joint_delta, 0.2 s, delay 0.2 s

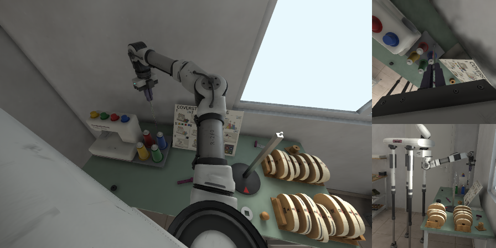R joints -16 108 -93 65 -72 95 4, 643 480 1099, -1 0 -100, 98 -21 -1, 7. Torso joints 687. Base. Head 29 46. Camera 241 39 1480, 61 33 -72, 48 -88 0

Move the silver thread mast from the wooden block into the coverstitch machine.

R512483491530490477513493
